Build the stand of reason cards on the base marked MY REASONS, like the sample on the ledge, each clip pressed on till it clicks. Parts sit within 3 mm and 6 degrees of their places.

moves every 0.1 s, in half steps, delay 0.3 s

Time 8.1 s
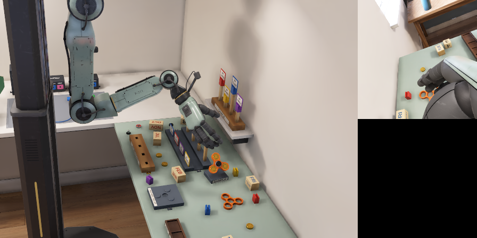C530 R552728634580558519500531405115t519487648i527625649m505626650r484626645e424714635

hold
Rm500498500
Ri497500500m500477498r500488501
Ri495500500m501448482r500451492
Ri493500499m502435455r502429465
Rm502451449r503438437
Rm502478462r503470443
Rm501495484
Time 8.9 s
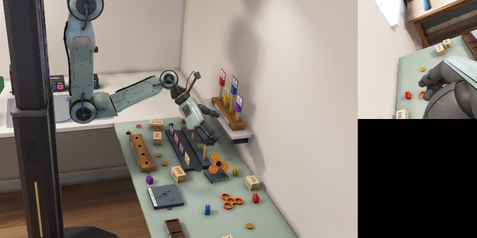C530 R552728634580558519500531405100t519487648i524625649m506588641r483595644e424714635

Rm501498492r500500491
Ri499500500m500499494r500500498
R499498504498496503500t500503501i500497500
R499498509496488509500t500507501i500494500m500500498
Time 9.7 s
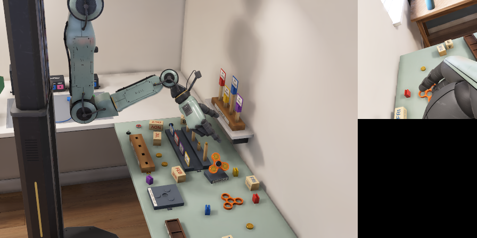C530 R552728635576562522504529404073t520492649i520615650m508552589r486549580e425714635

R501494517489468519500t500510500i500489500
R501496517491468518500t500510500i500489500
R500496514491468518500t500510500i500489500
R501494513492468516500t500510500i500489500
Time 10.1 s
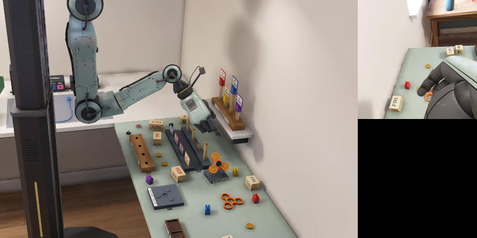C530 R551727639559574531521523405053t520505649i520602650m508552589r486549580e429714636

R500496514493468514500t500509500i500489500
R502496516493468514500t500510500i500493500
R501496513491466513500t500510500i500494500
R501498513491466513500t500510500i500496500
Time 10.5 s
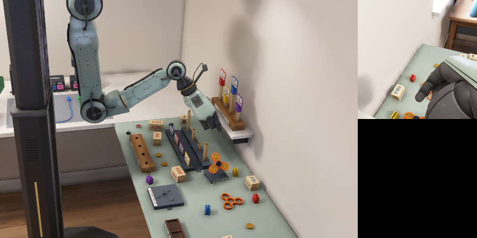C530 R551727643541583538541521411034t520517649i520589650m508552589r486549580e434714637

R503498514492466512500t500505499i501491499r500500499
R503498514493466510500t502522494i504475493m500500497r500500497
R500498514494464508500t500501500i500499500m500501500r501500500
R500496514494464508500t500504500i500499500r501500500
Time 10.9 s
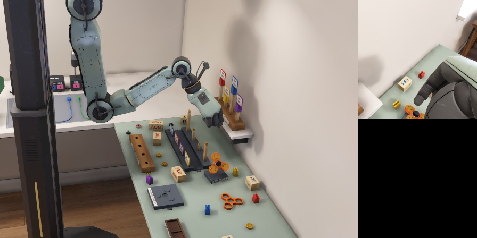C530 R550726646522589540560520423019t520528649i520582650m508552589r486549580e440714637

R501496513493466507500t499492502i498514503m500500502r500500501
R501498513493464507500i499507501
R500498514494464506500
R500498514495464504500
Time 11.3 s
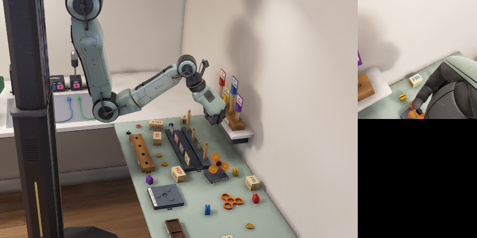C530 R549726649505592540578521441009t520535648i521574649m508553589r487549579e446713637

R501498513495464504500
R501498513495464504500
R500498514496464502500
R500498514497464501500
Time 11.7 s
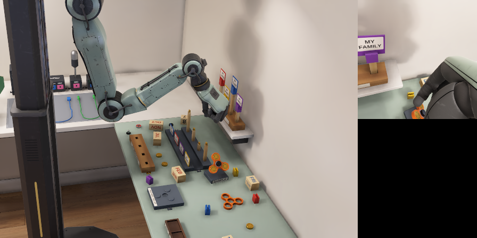C530 R549726652491594534590522463014t520533648i520580650m508552590r487548579e451712637

R497498515497464501500
R497498515497464498500
R498498513497464498500
R498498513497464498500
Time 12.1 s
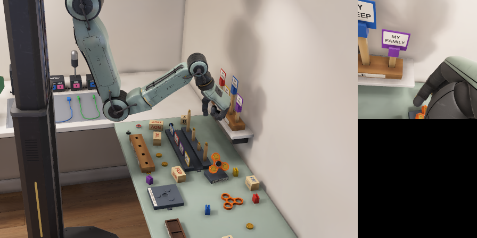C530 R548725655481594527597523489015t520532648i520580650m508552590r487549579e456711637

R498498513498464496500
R498498513498464496500
R498498513499464494500
R497498515499464494500
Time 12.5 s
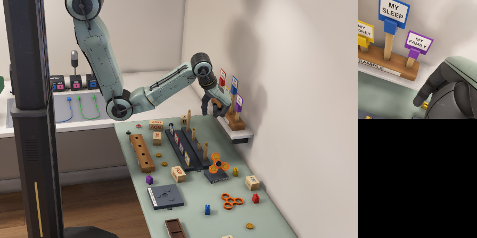C530 R548725658476595518597521515015t520532648i520580650m508552590r487549579e459710637

R496498514499464494500
R496498514500464493500
R496498514499464490500
R497498512499464490500
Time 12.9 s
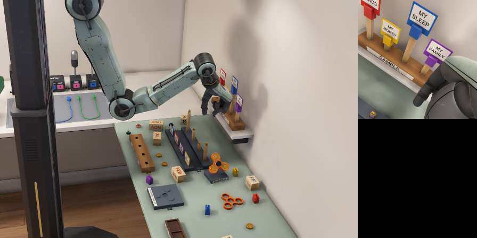C530 R547725660476597510589518541015t520532648i520580650m508552590r487549579e462709637

R497498512499464490500
R496498514499466490500
R494498516502466489500
R494498513502466489500
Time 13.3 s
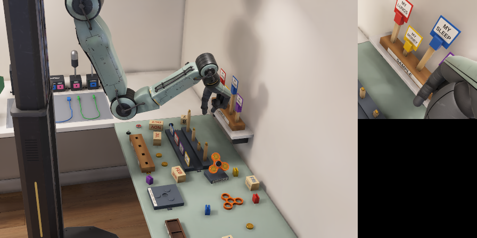C530 R547724663482598503575512565015t520532648i520580650m508552590r487549579e463709637

R494498513501466488500
R494498513502466487500
R494498513502466487500
R494500513502466487500
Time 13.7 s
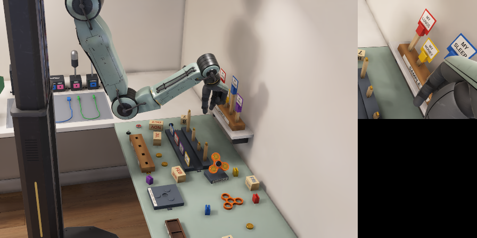C530 R546724666490599500557506582015t520532648i520580650m508552590r487549579e464708637

R496498514503466485500
R493498514503468485500
R493498514504468483500
R493500514504468483500
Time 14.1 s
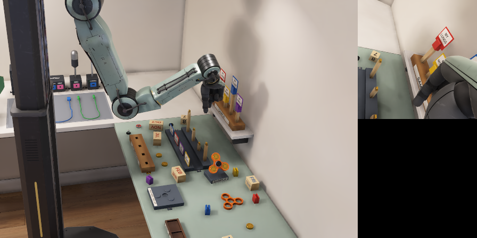C530 R545724669501600499533500594015t520532648i520580650m508552590r487549579e464708637

R494500513504468483500
R493498514504468483500
R493498514504470483500
R494498513504472483500
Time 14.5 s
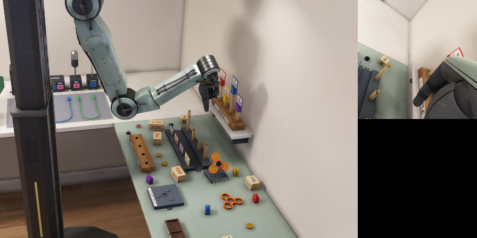C530 R544723672514599504509495600015t520532648i520580650m508552590r487549579e464708637

R495500511503476485500
R496500509502482489500
R497500508502490494500
hold
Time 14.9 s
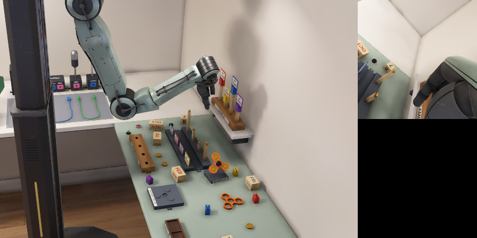C530 R543723675525596511485493599015t520532648i520580650m508552590r487549579e463709637

hold
hold
B495500500
B484500500
B470500500
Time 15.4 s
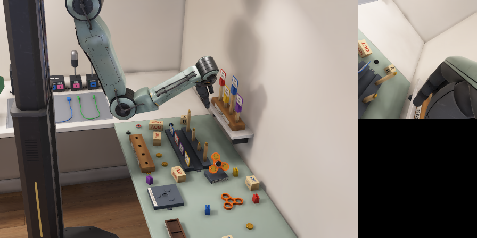C530 R543723677528595513479493597015t520532648i520580650m508552590r487549579e462709637

R491494499501500498500 B460500500
B457500500
B461500500
B472500500
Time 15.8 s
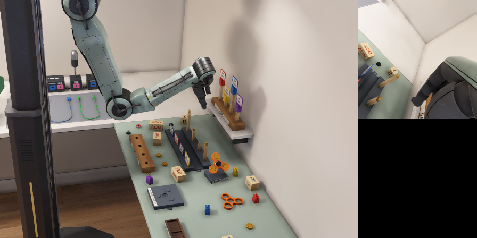C530 R538724676528595513479493597015t520532648i520580650m508552590r487549579e456709637

B488500500
hold
hold
hold
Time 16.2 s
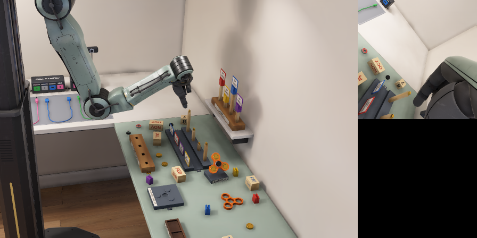C530 R519722674529595514479493597015t520532648i520580650m508552590r487549579e439709634

hold
hold
hold
hold
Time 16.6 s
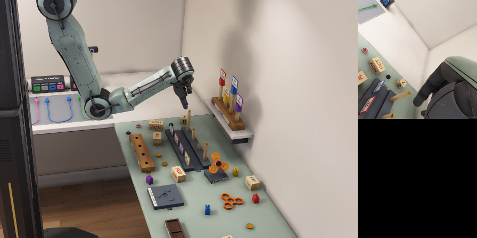C530 R520723674528595514479492597015t520532648i520580650m508552590r487549579e439709634

hold
R500506500
R497514501e500516500
R498528499e500532500
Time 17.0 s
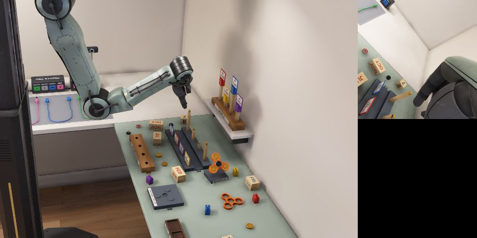C530 R520723674529595514479492597015t520532648i520580650m508552590r487549579e439709634

R500540500e500540500
R502548501e497542501
R500550500e497542501
R500544500e498542499
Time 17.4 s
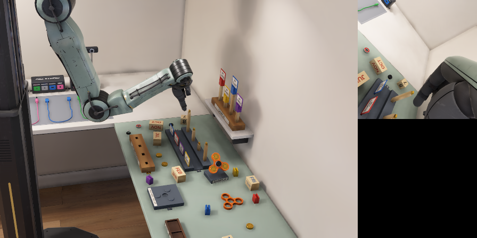C530 R519726674529595514479492597015t520532648i520580650m508552590r487549579e438712634

R500540500e500540500
R500540500e500540500
R500540500e500540500
R500540500e500540500
